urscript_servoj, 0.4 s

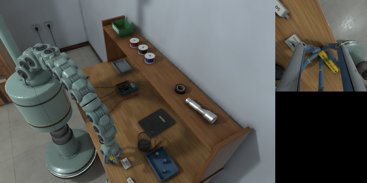R joints 49 27 13 13 -5 16 -170, 246 -506 773, -1 0 -100, -13 99 0, 30, tips 0 -13 191, 15 -5 191, 15 20 191, -15 20 191, -15 -5 191. Torso joints 221. Camera 140 -1009 1861, 33 61 -72, 88 -48 0
servoj([0.8553, 0.4782, 0.2339, 0.2184, -0.0904, 0.2752, -2.9634])
rq_move(213)
set_thumb([0.000, -0.013, 0.191])
set_index([0.015, -0.005, 0.191])
set_middle([0.015, 0.020, 0.191])
set_ring([-0.015, 0.020, 0.191])
set_little([-0.015, -0.005, 0.191])
set_torso([0.221])

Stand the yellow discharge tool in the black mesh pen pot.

servoj([0.8554, 0.4739, 0.2349, 0.2207, -0.0981, 0.2759, -2.9596])
rq_move(236)
set_thumb([0.000, 0.003, 0.183])
set_index([-0.009, 0.002, 0.179])
set_middle([-0.003, -0.004, 0.180])
set_ring([0.003, -0.004, 0.180])
set_little([0.009, 0.002, 0.179])
